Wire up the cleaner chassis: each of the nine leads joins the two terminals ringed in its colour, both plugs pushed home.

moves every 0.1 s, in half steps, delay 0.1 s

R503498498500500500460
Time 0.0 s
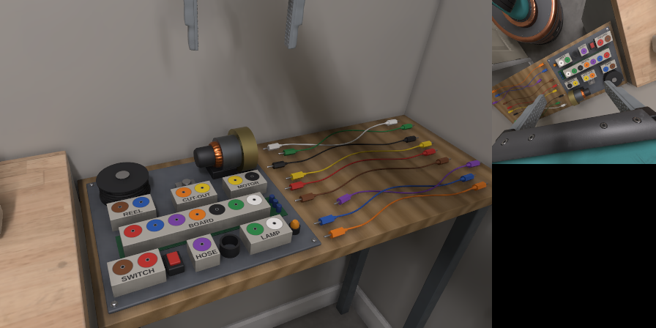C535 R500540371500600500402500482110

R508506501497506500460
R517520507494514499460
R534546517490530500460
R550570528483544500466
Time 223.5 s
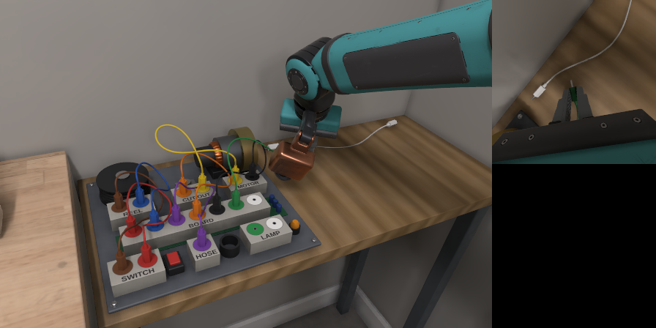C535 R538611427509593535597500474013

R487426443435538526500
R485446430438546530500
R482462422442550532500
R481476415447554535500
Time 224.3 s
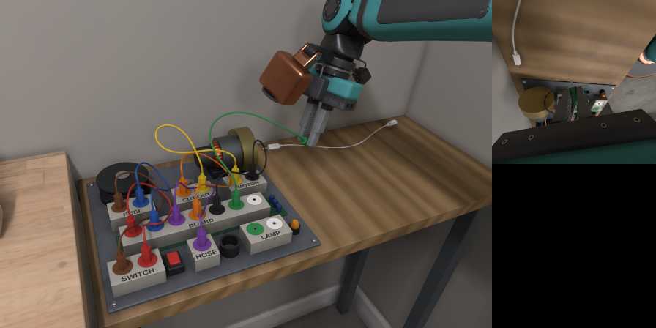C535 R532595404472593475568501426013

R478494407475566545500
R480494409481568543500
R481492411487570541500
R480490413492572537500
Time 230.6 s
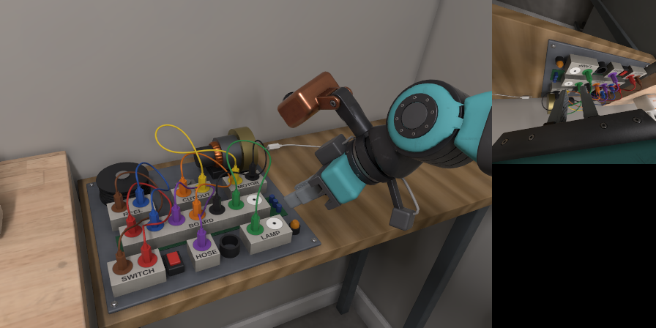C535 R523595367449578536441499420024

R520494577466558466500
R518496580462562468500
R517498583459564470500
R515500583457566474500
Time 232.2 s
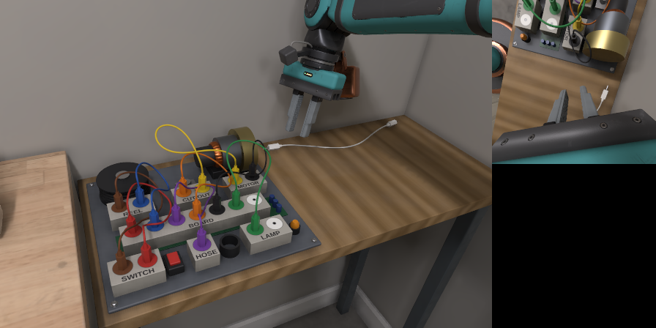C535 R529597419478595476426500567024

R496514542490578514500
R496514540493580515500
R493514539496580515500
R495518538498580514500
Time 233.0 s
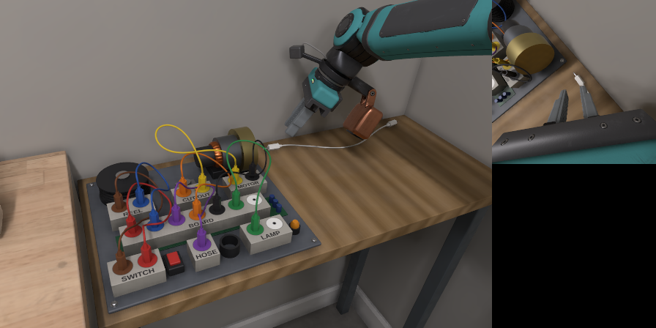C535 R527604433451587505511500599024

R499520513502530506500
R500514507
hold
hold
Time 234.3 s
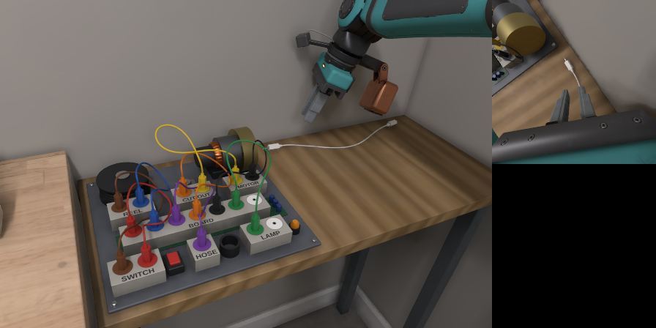C535 R539599439469595499495500600019

R525550504504492470500
R512540499501498484500
R504520499
hold
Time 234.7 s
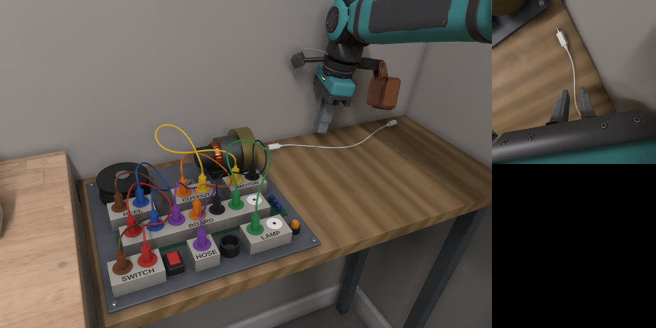C535 R546607440489599498487500599019

hold
R500498497
hold
R500500497500500500495
R496512498
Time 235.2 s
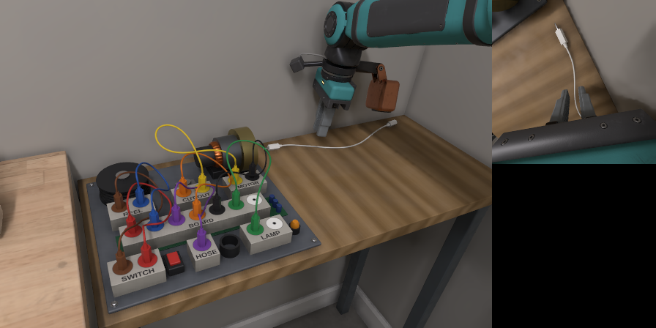C535 R546608440489599498487500599019

R494528499
R494542499
R497544500
R499536498
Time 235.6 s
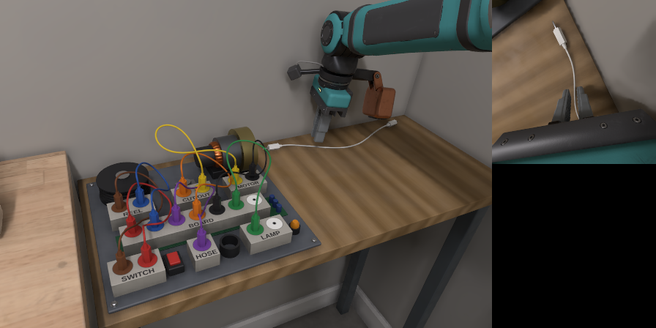C535 R545614440490599498487501599014

R500524497
R500512497
R500504497502498499500
hold
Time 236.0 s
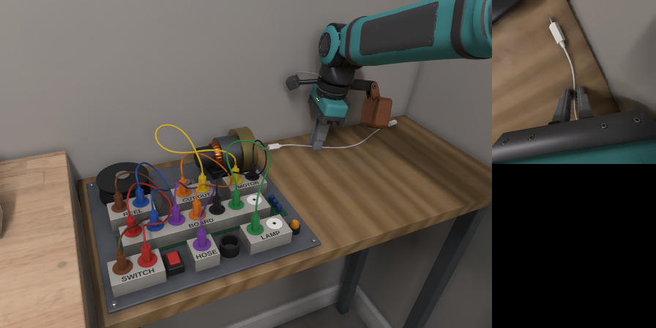C535 R545618440490599498487500599014

hold
hold
R502498499498500501487
hold
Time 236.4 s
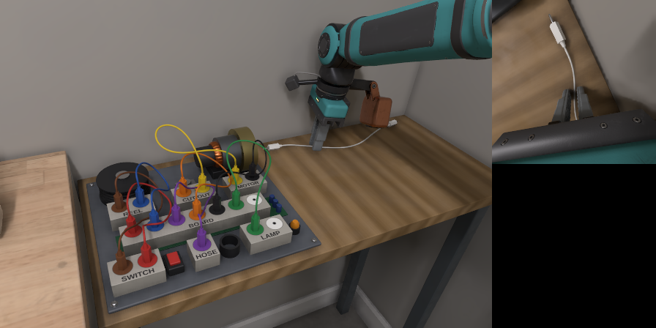C535 R545618440490600499486500599014

hold
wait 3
R502488496501502502500
R509480491503506500500
R524474478502518499500
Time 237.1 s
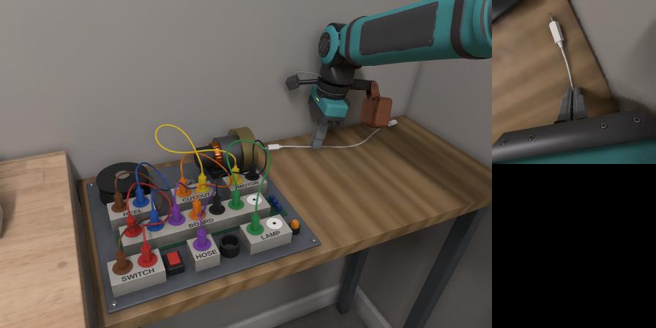C535 R545618440490599498487501599002

R537478466500528500500
R541490461500530500500
R537502466500526500500
R525512477500518500500
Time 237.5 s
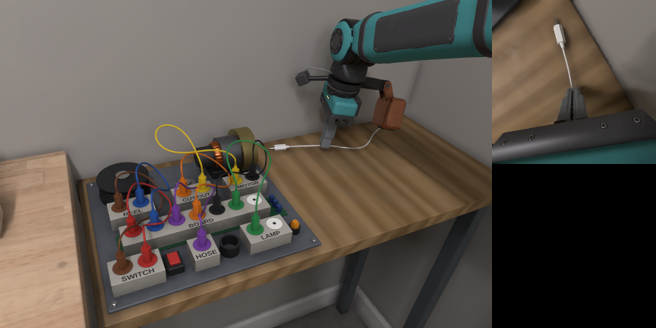C535 R550615435489599500500500600002

R514514488500510500518
R505508494
hold
hold
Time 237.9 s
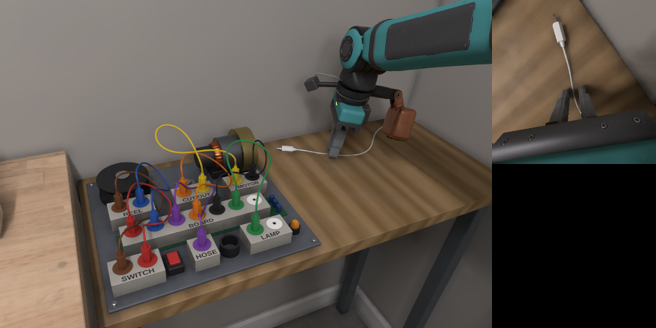C535 R554617433489599501508500600020

hold
R497486500
R491472501499500506500
R475456506501496519500
R456450511502494533504
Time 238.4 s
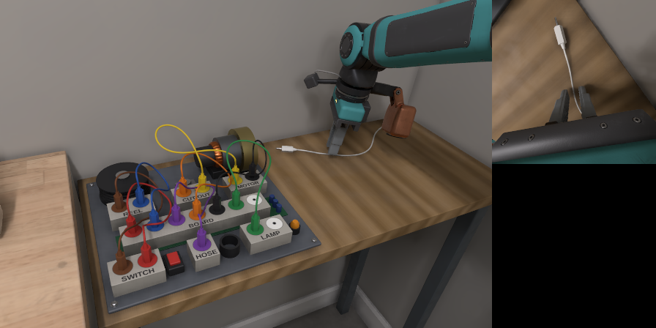C535 R552613433486599501508500600020

R443456516503492542500
R440466518502492545500
R444480518502492540500
R452486515501494536500
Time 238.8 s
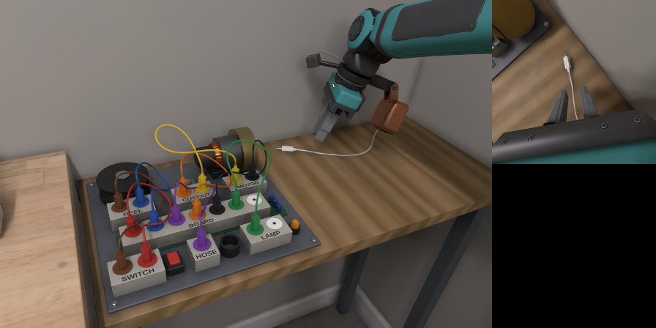C535 R543608436465594501503500600024

R464492508501496526500
R476492505501496519500
hold
hold
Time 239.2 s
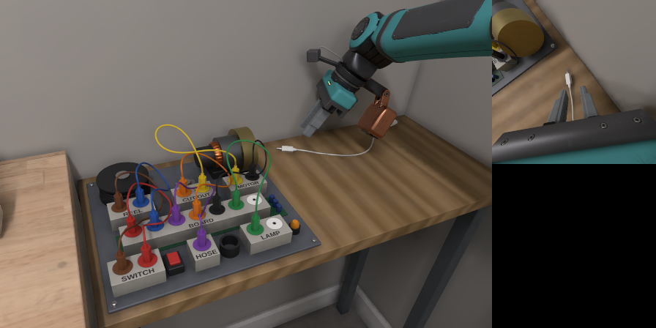C535 R537606438451587500500500600024

hold
hold
R493506493500504497500
R484516487501506494500
R472528481500508493500
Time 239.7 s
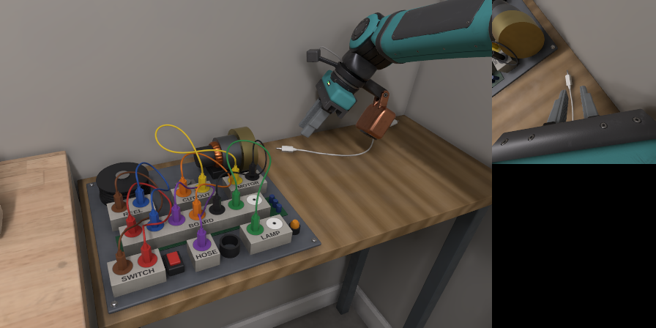C535 R536608437451587501502500600024

R466536480500508493500
R469540488
R475538493500502497500
R484528499
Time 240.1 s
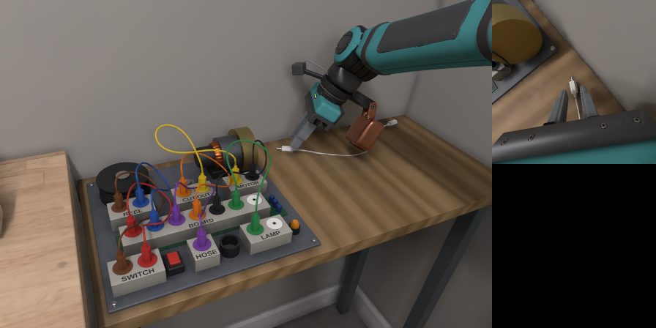C535 R530615435454589502505500600024

R492518499
hold
R499502498
hold
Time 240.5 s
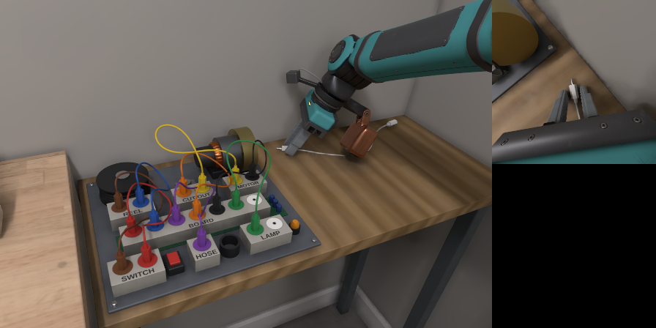C535 R529617435454589502505500600024

R500498500500500500476
R502498499
hold
hold
hold
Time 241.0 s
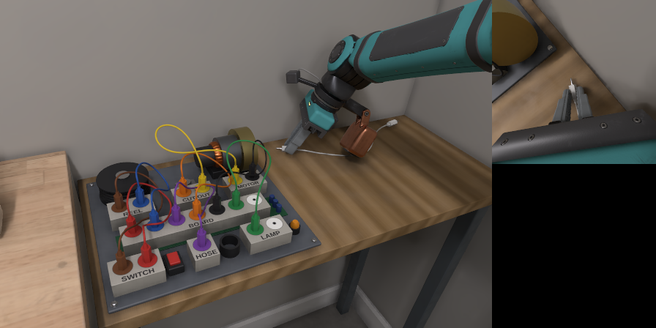C535 R529617435454589502505500600013

hold
R503478493500492497500
R505458489501482494500
R510440476502458489500
R514436468503438483500
R517440461503424480500
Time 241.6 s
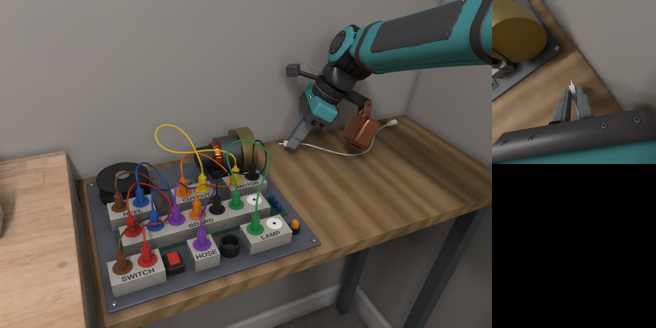C535 R530612433457590498495499600013

R517446458505422479500
R519454457509420481500
R519458457510420483500
R519462457513420484500
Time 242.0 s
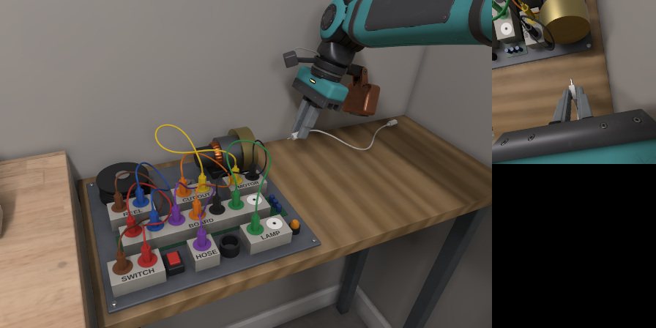C535 R533602426472595485450499587013

R516464457516422484500
R515468455521424485500
R511470453524424485500
R510472451526424489500
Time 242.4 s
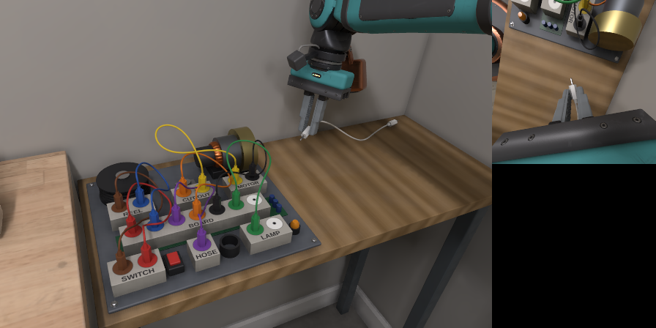C535 R536596418492599486412499548013

R506476449530424491500
R505480448534426496500
R502484444536426499500
R498488442538428502500
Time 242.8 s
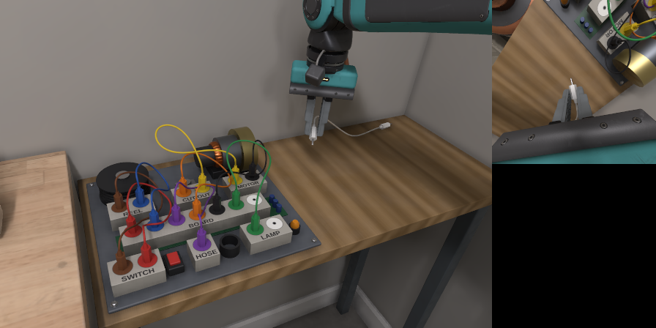C535 R537593411500600500400500509013

R494490440540428508500
R490494438541430513500
R488494438543432519500
R483498438542434524500
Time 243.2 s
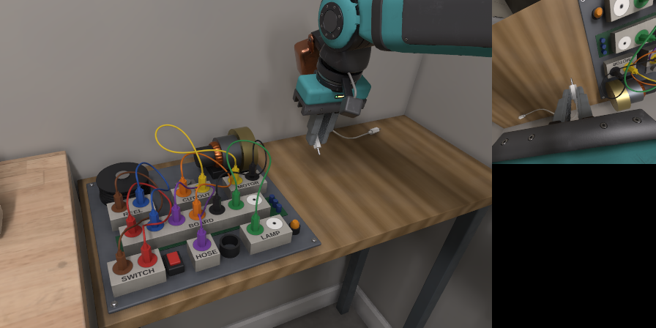C535 R536591400492597523406500465013

R478496442541436530500
R475498447536440533500
R472498454534444537500
R463498462532452538500
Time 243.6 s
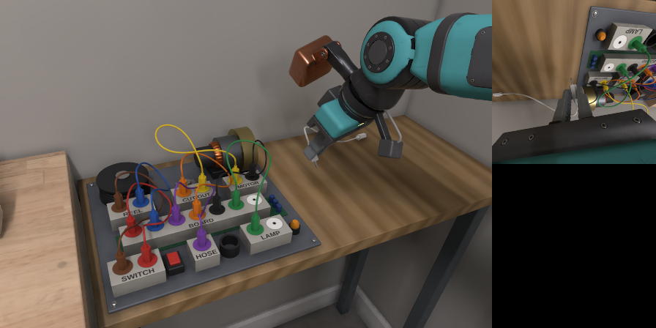C535 R531591389461584538430500428013

R456498470530458542500
R447502474528464544500
R434516480525468546500
R422530484523476543500
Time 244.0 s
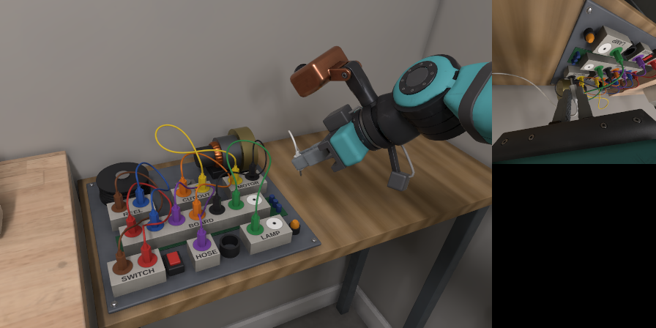C535 R525591384436567538449500414013

R425538492515486531500
R438538495509494520500
R454534498
R467530499502498506500
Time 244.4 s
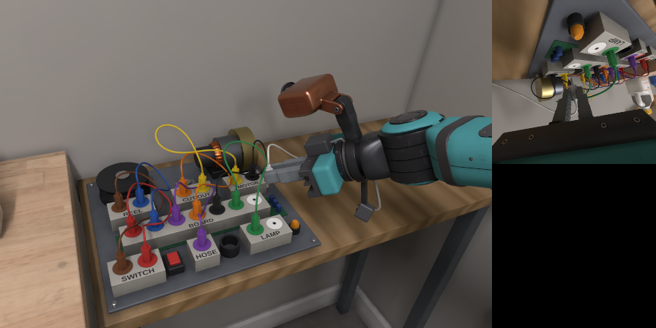C535 R512597382421548537458500409013

R482522498
R490514497
R498506497
hold
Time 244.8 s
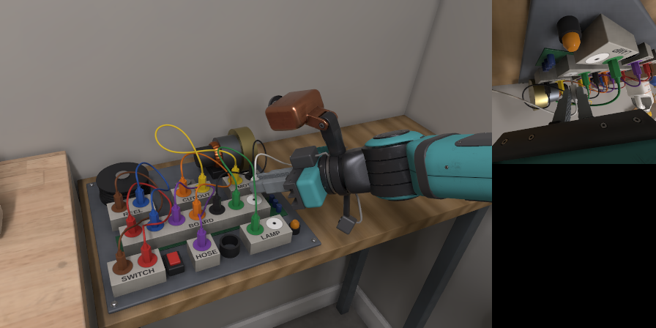C535 R508602382419546537459500409013

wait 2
R502498499
R503498498
hold
R503498498
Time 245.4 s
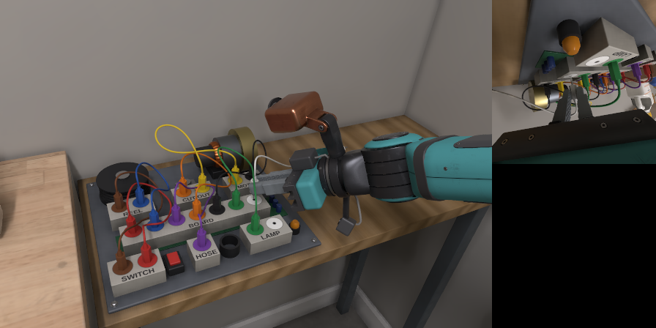C535 R508603382419546536459500409013

R502502499
R502506499
R502510499
R500512497
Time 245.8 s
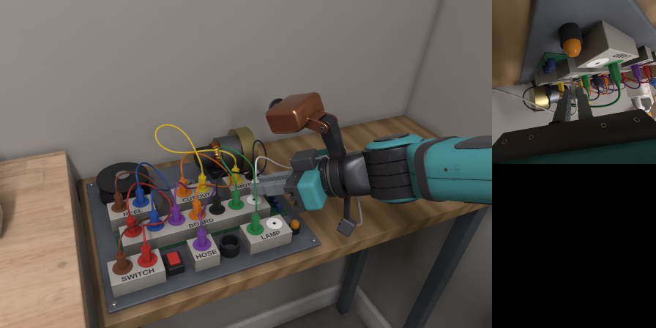C535 R508603382419546536459500409013

hold
hold
hold
hold
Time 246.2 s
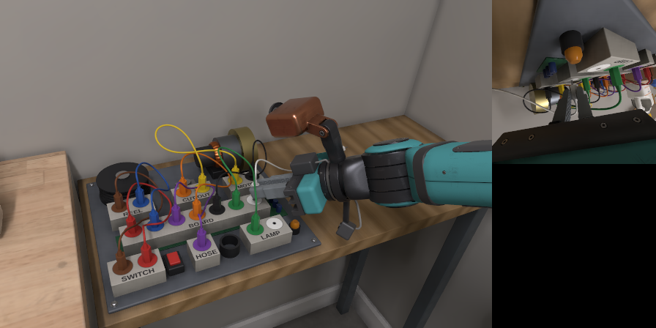C535 R508605382419545537459500409013

hold
hold
hold
hold
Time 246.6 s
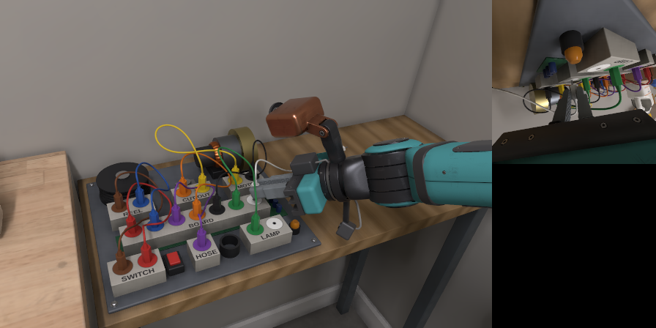C535 R508605382419545537459500409013

hold
hold
hold
hold
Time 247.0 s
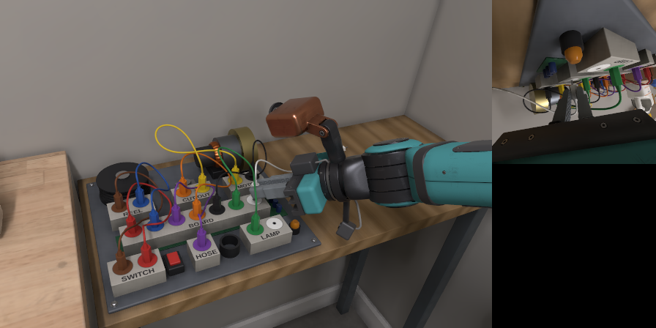C535 R508605382419545537459500409013

hold
hold
R500510500
R502520499
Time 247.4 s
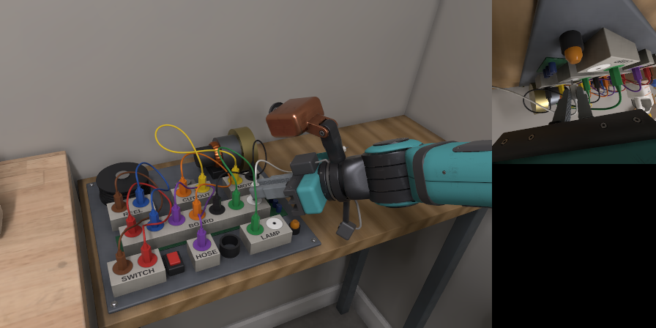C535 R508605382419545537459500409013

R500526500
R500526500
R499524498
hold
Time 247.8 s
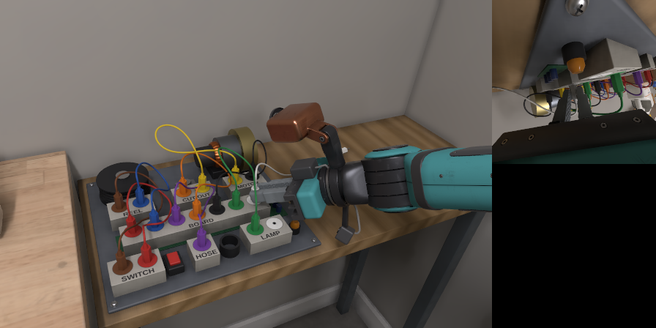C535 R508607382418545536459500409013

R500510500
R500502500
R500498500
R500494500
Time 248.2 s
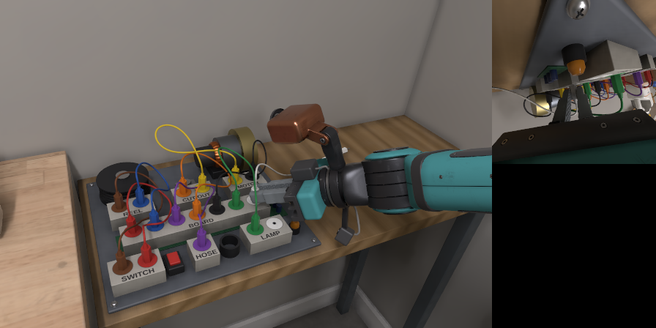C535 R508607382418545537459500409013

hold
hold
hold
R502494499503500500511
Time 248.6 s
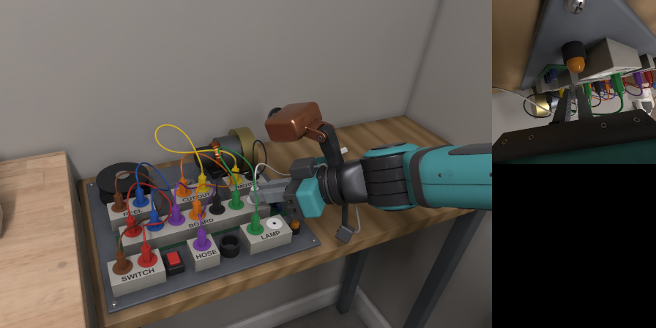C535 R508607382419546536459499409013

hold
hold
R500498497500502500500
R508492494
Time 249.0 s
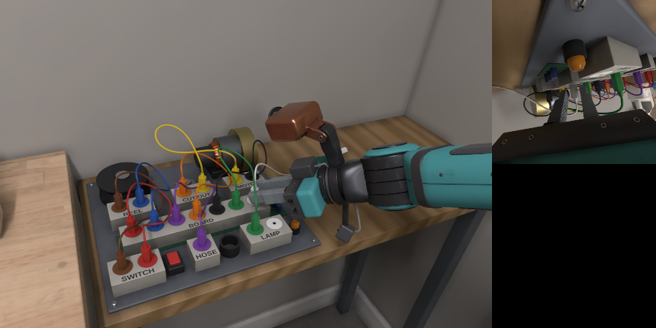C535 R508607382419546537459500409024

R521480488499500498500
R543462482499490496500
R566448475496476488500
R577452492491462474500
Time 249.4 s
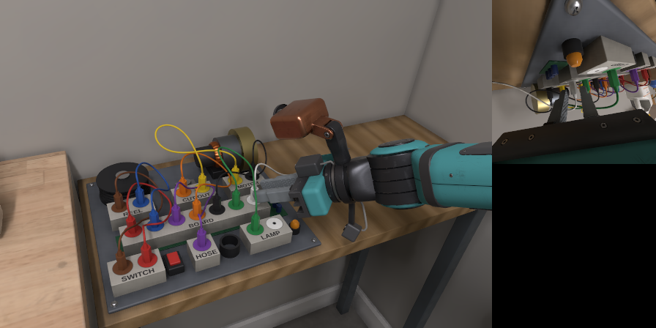C535 R511604381419547536460500408024

R574468521488454459500
R565486554489450446500
R560496575492450440500
R562498584496450436500
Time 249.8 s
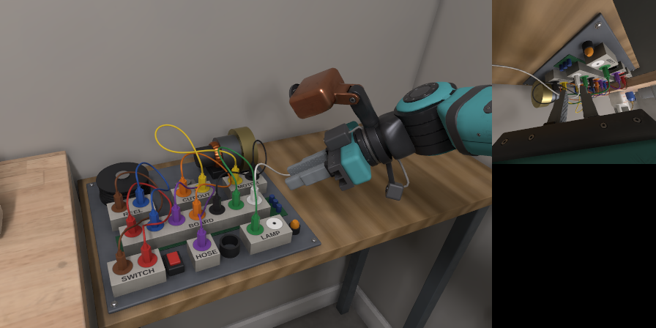C535 R523597383424564513484501401024

R561498589501450436500
R559498590506450437500
R557498590509452437500
R555500588515454438500
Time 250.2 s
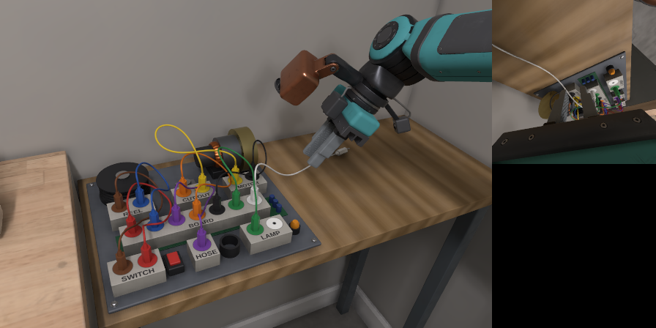C535 R534597398453588494514501401024

R553500588519454437500
R551500586525454438500
R549500583529454440500
R546504578534456441500
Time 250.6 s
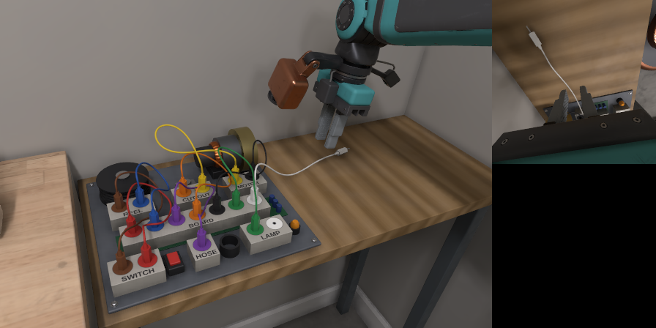C535 R544598413490599496541500409024

R541506569538458443500
R534510562539462448500
R528512549538466456500
R518516536532474465500
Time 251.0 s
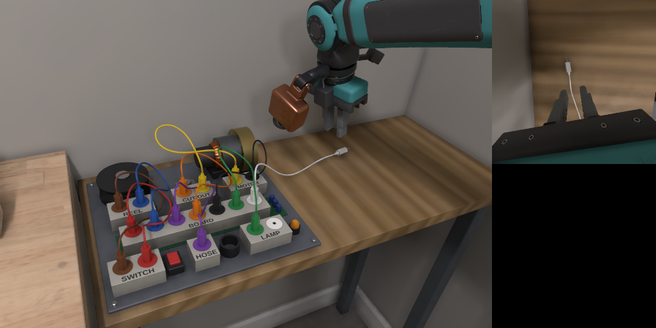C535 R552599426522596518563500422024

R512518524523482477500
R506516513514488488500
R503508505507494495500
hold
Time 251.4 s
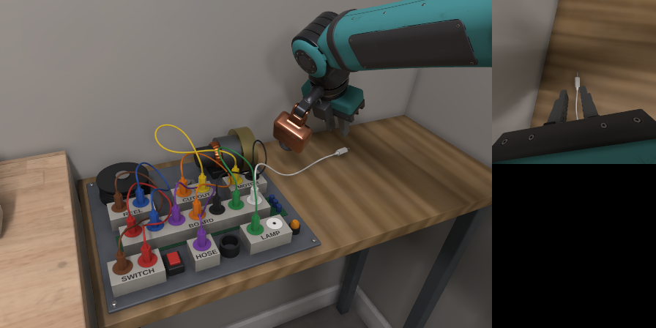C535 R554603432534587536573500431024

hold
hold
R503510500500510500500
R508522501500518500500
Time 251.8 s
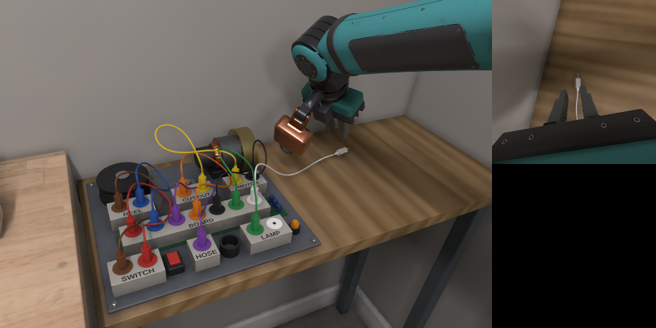C535 R554603431534587537573500432024

R512540504500530500500
R518550504500534500500
R520554508500528500500
R523550511500516500500
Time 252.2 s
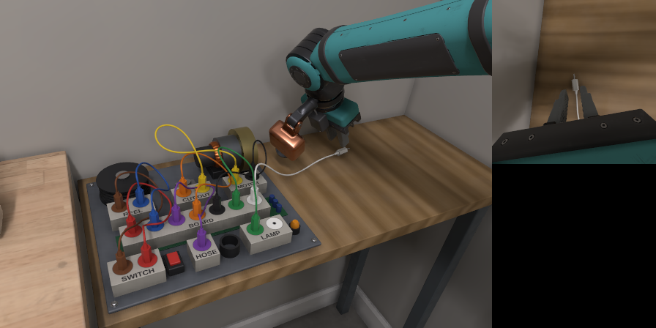C535 R556610432540587530560500420024

R519536509500506500500
R513524505
R506512501
hold
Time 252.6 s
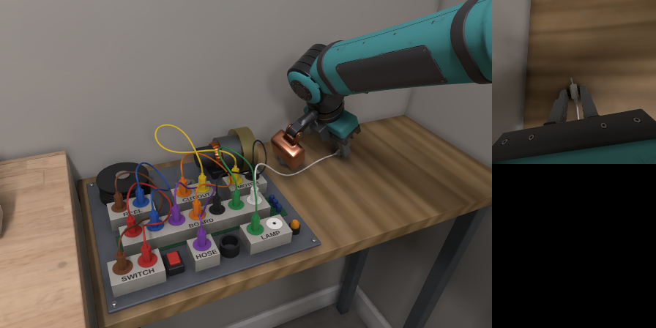C535 R559617434541587528556500417024

hold
R502498499500500500476
hold
hold
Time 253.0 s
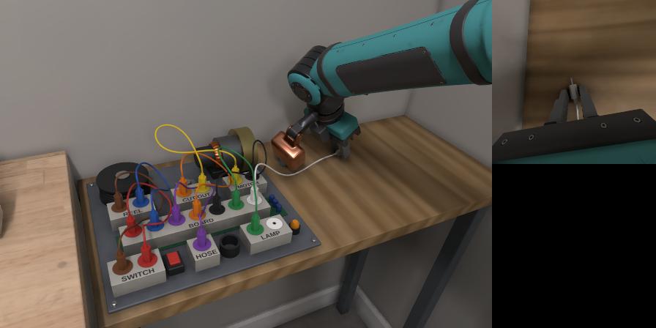C535 R559617434541587528556500417013

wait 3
R499476496498502501500
R499452491498506504500
R492414479494518512500
R485392459489532523500
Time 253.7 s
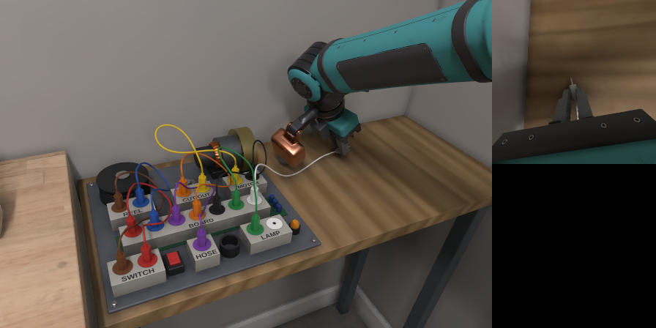C535 R559613433541587526555500416013

R471396432484544536500
R461418407479550547500
R453448389479552557500
R449470379482550564500
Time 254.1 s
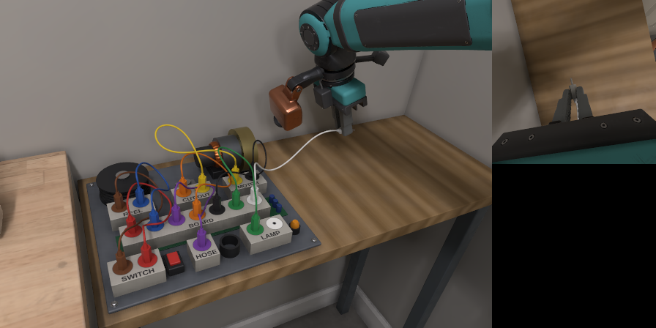C535 R554596421525596509531501405013

R446486376487548568500
R446492376493548569500
R447494381497546571500
R448494382502544572500
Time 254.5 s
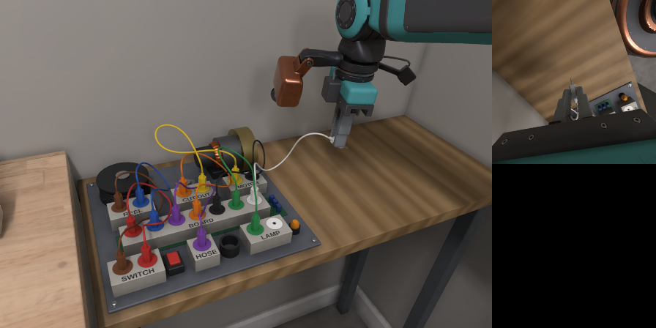C535 R546594403492600500506501400013

R451492390508542573500
R454490393513540574500
R451490400516538574500
R448494407519536572500
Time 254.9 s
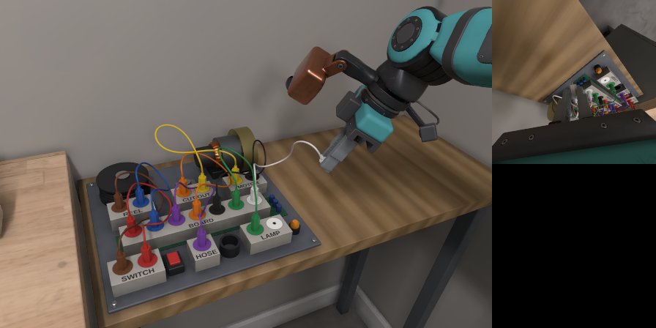C535 R536592384452587511480501402013

R440510425521530564500
R433524444520524552500
R435538468514514534500
R444540483508506521500
